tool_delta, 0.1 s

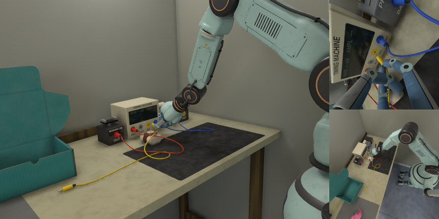R -46 340 1092, -57 63 52, 35 76 -54, 13, tips 0 27 99, 8 1 144, -9 0 145. Base. Camera 391, -1 24 97, 100 5 0

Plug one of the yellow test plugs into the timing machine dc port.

R502497506500500500487t500500500i490498495m510498495 B500500500
